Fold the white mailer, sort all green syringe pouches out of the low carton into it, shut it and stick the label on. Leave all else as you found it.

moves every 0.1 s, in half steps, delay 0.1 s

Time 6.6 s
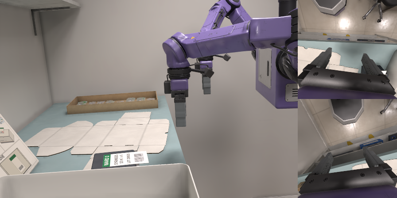C513 R555567566500600500487500401094e596474629 L518568470500600500487500401094e587505422

hold
B505500499
B516500497
B532500493
B546500490
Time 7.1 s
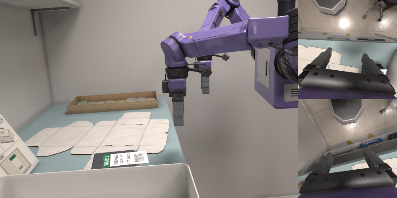C513 R553566567499600500487500401094e594474630 L515567471499600500487500401094e584505422

B556499488
B559499488
B556499489
B547500492
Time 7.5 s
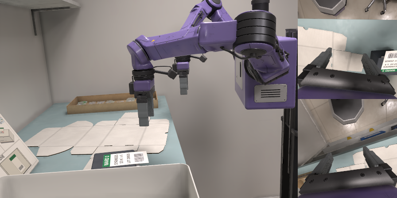C513 R529567574500600500484500401094e576474634 L489568478500600500484500401094e559505427

B534500494
B517500496
B507500504
B507500521
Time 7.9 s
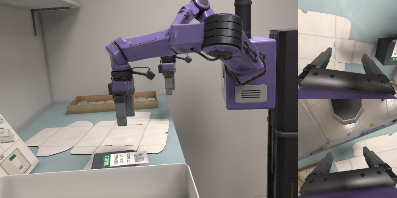C513 R518567577501600500482500402094e563474637 L475568482501600500482500402094e542504431

L507496497 B513500541
R494502497 B519501556
B523501564
B524501565
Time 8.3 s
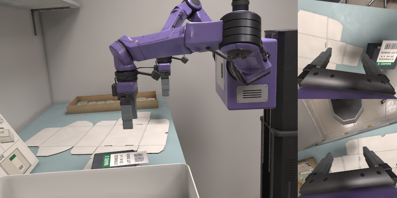C513 R510567567500600500494500400094e550474634 L480568468500600500494500400094e549505426

B521501558
B516501546
B509500527
hold
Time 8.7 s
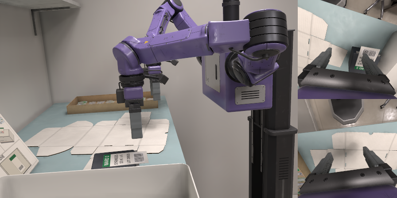C513 R500567553500600500510500400094e527474624 L485568450500600500510500400094e562505419

L500498504
hold
R501498503
hold
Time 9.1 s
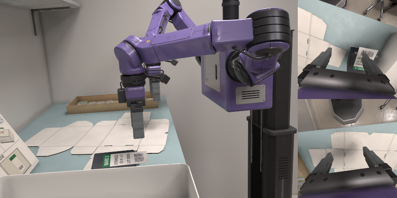C513 R500567553500600500510500401094e525474623 L486568451500600500510500400094e563504419

hold
hold
hold
E493500
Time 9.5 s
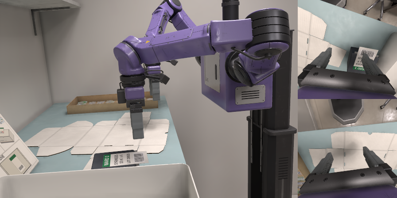C513 R500567553500600500510500401094e525474623 L485568450500600500510500400094e563504419

E471502
E439504
E410506
E397506
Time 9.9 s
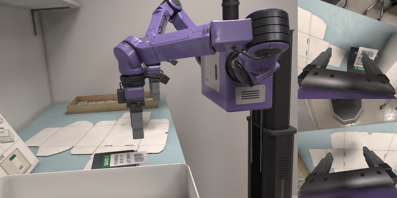C513 R500567553500600500510500401094e525474623 L485568450500600500510500400094e563504419

E406506
E434504
hold
hold
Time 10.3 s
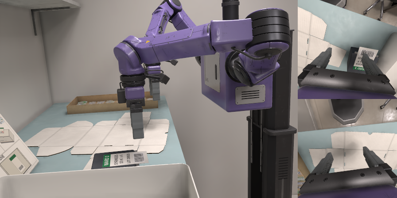C513 R500567553500600500510500401094e525474623 L485568450500600500510500400094e563504419

hold
hold
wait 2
R499514512500502500500 L480506540500502500500
R498528522498506500500 L460514579500506500500
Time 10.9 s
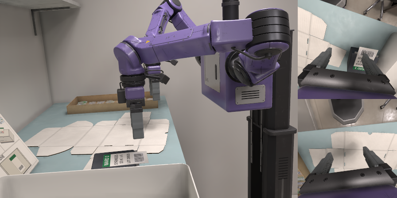C513 R500567553500600500510500401094e525474623 L485568450500600500510500400094e563504419

R497538530498508500500 L444520613500510500500e408454556
R494540533496510500500 L441522621500512500500e404466563
R495540531498512500500 L443524621500514500500e405478567
R499542526498514500500 L446528617500514502500
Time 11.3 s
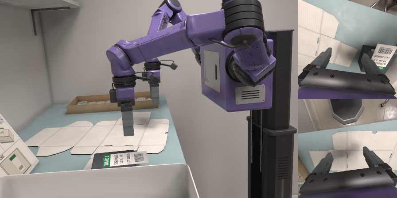C513 R499572557500600499506499400094e525475626 L477571467501600500505500400094e549497428

R498542522498514500500 L450530616502514502500
R498544522496514500500 L452534616502514502500
R498544518496516500500 L454542616502516502500e420514575
R500542514496516500500e486510500 L458552611502516502500e423526573
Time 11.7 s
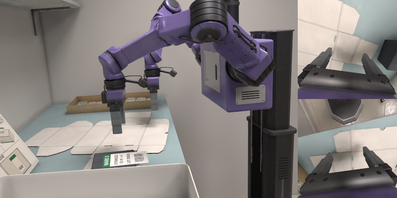C513 R499580562500600497497497400094e524476627 L468576487501600499497500400094e533495442

R499536508496514500500e485510496 L467564588502514502500e436536561
R498532504498510500500 L479572563502510500500e451538546
R500528502498506500500 L490566533
R502524500 L496554515
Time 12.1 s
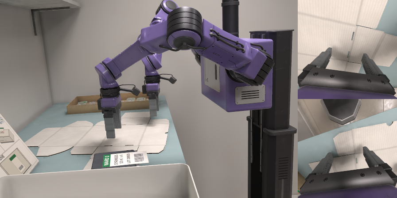C513 R498587564499600495488495401094e522477626 L461587504501600500488500401094e521500453

R502516500 L498540502500502502500
L500532500
L500526500
L500524500
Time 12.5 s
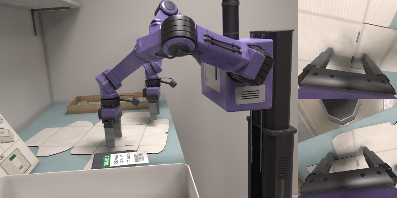C513 R499591564499600495487495401094e520478624 L461595506500600500487500401094e518504456

L500518500
hold
hold
hold
hold
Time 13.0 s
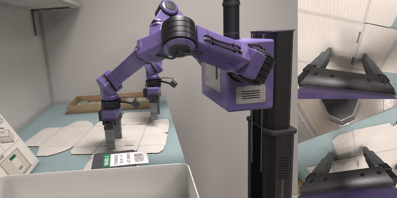C513 R499590564499600495487495401094e520478624 L461596506500600500487500401094e517504456

R494500499
R492500499
hold
hold
hold
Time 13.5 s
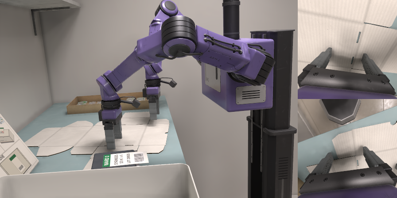C513 R498590564499600495487495401094e520478624 L461596506500600500487500401094e517504456

R496524500
R494544499
R493544491
R492522481
R494506481
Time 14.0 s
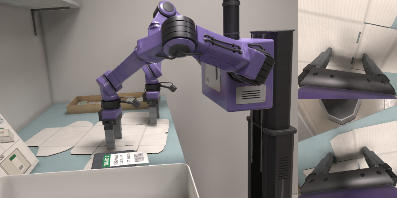C513 R498596564499600495487495401094e517480620 L461596506500600500487500401094e517504456

R496502484
R495496492
R495486492e504500520
R495474490492500501500
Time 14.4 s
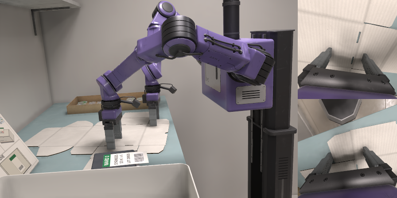C513 R498596562499600496487496401094e516480618 L461596506500600500486500401094e517505456

R495464489486500502500
R494454483478500502500
R493448477472500503500
R491446469470500503500
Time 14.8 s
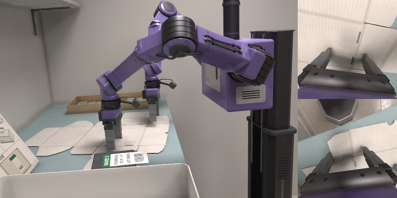C513 R498591561499600490487490401094e519479625 L461596506500600500486500401094e517505456

R490448461468500504500
R489452451468500504500
R488458443468500504500e502518536
R487472437470500503500e490520519
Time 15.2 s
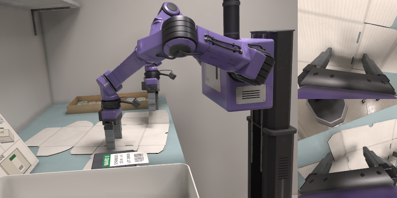C513 R497580556497596474487474404094e523480635 L461596506500600500486500401094e517505456

R487486433472500503500
R487504433476500503500
R487522437480500502500
R488540447484500502500
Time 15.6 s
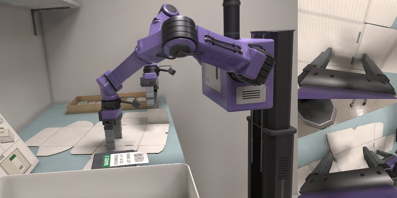C513 R496575545495592460488460409093e521482635 L461596506499600500486500401094e517505456

R489552459
R493548469
R493548477500500502500
R494550483504500500500e478506450
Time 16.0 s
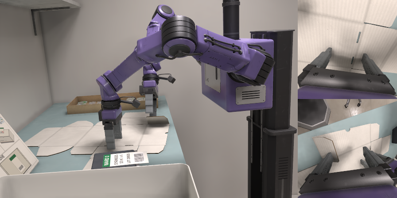C513 R495583537494589455488454412094e516483626 L461596506500600500486500401094e517505456

R495540490510500499500e481506456
R496506502516500498500
R496502498500500500500 L496502500500500500500
hold
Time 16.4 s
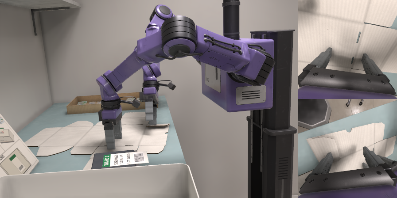C513 R494588535494590457488456411094e513484620 L461596506500600500486500401094e517505456

hold
hold
R500500500498500500500 L500502500
hold
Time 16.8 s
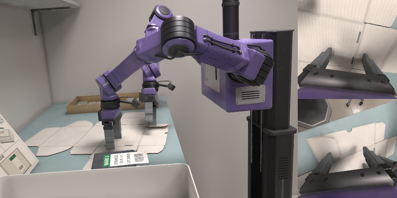C513 R494589535495590457488457411094e513484620 L460596506500600500486500401094e517504456

hold
R503488506508500499500 L500506500
R506470513520498498500 L500510500
R509458541530498497500 L498514500500498500500
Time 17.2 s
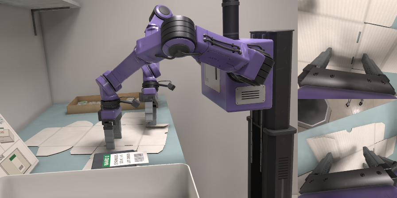C513 R494588535495590458488457410094e513483620 L460596506500600500486500401094e517504456

R508458570534498496500 L498518500
R473476583530500497500e518494538 L498522498
R430502580524500495500e492520533 L498526498500496498500
R393524572518500496500e470540523
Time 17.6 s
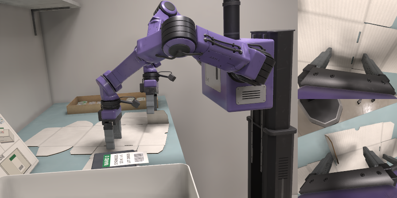C513 R495581545496597475488475404094e519479624 L460596506499600500486500401094e517505456

R381532567516500496500e465544514
R378532566516500498500e465544508
R378530566514502498500
R378532564514500498500
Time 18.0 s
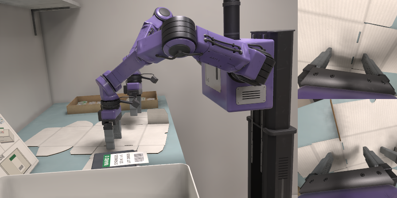C513 R476585558498599485488485402094e513487628 L460596506500600500486500401094e517505456

R378534560512500499500
R388534546510500499500e462548484
R405532533e466546484
R437534517504500502500e474538485
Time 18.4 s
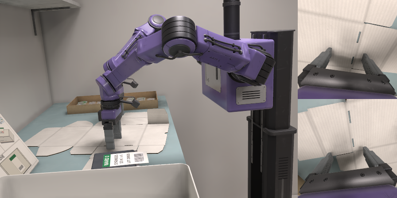C513 R456590569500600492488492401094e506495626 L460596506500600500486500401094e517505456

R466538506
R485532490
R489518477
R491508477
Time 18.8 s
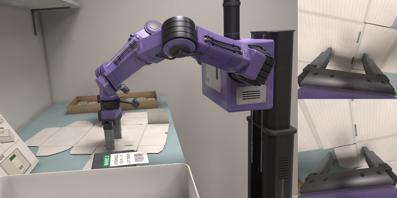C513 R448596571499600494488494401094e502501624 L460596506500600500486500401094e517505456

R492506483
R493498493
R495490494
R495478492494500501500
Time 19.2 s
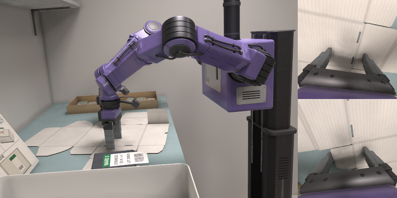C513 R448596568499600495488495401094e501501621 L460596506500600500486500401094e517505456

R495468490488500501500
R494458485480500500500
R494452479474500501500
R493448471472500503500e513500545
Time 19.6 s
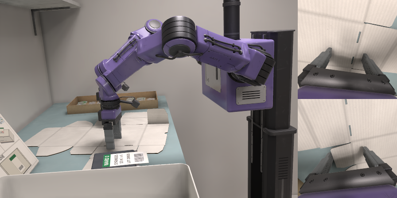C513 R448591568498599490488489401094e503499624 L460596506500600500486500401094e517505456

R492448463470500503500
R491452453470500503500
R488460447470500501500
R487472439472500501500
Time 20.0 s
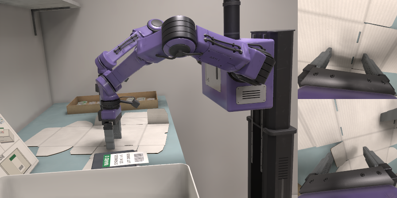C513 R447580563496596473488473404094e506499631 L460596506500600500486500401094e517505456

R487484435474500501500
R487502433478500502500
R489518435482500502500
R490536443486500502500
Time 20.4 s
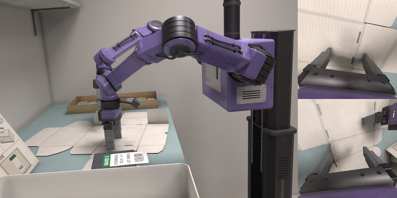C513 R446575552495591459489459409094e505500631 L460596506500600500486500401094e517505456

R491554457490500499500 L498528498
R488554467e480534484
R491556475500502500500e482530480
R492550481504502500500e485520475
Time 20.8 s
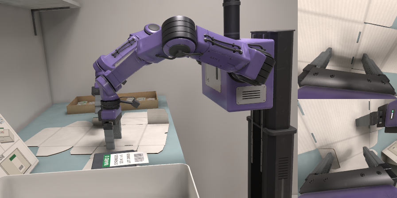C513 R445582544494589454490454412094e501505627 L460596506500600500486500401094e517505456

R493540487508500499500
R493526495
R494512499504500498500
R495490507508500497500
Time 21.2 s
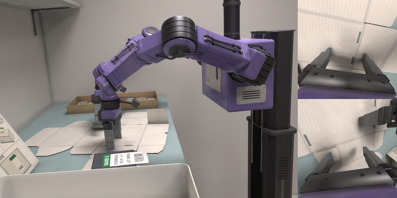C513 R445589541494590457489457410094e499508622 L460596506500600500486500401094e517505456

R498470516518500496500 L496526498
R501456542528500497500 L483506492502496500500
R505454568534500496500 L464482484504496500500
R533462561534500494500e528444503 L434472471506496499500
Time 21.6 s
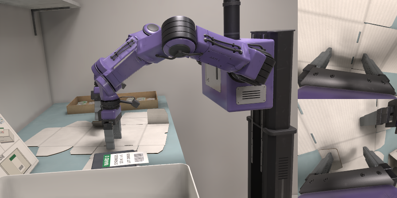C513 R445584544496594465489465407094e500503620 L460596506500600500486500401094e517505456

R568470529530500495500e532442495 L420468465506498499500e486528504
R594492494528500497500e527448473 L413480459506500499500
R596520473528500497500 L411490458
R577552465526500497500 L432498465
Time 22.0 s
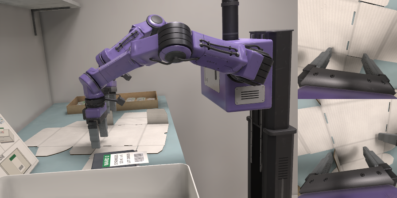C513 R454579551498599484488483402094e506493619 L447592500501600504488504401094e515509457

R554572464522500496500 L462502482
R535574472514500496500 L489502495500500502500
R522564481508500497500
R511544491504500500500
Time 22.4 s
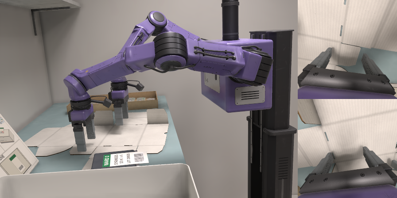C513 R465590545500600498487498401094e506491606 L438592496501600505488505401094e512514461

R504530496
R500522500
R500518500e492512503
R500518500
